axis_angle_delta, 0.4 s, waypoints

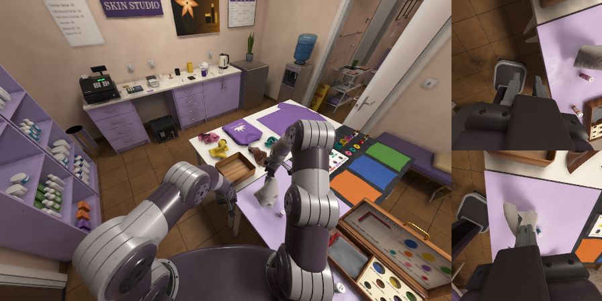R 499 -282 1077, 11 -5 -99, 74 -66 12, 2. L 383 -41 1005, 15 -10 -98, 4 -99 11, 30. Base. Camera 24 -7 1755, 70 -4 -71, -6 -100 0

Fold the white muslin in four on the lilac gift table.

right position: -0.2 -0.3 3.5; rotation: 0.09 -0.19 -0.98 15.1; gripper: 0.0
left position: -0.8 -0.7 0.6; rotation: -0.06 -0.37 -0.93 9.7
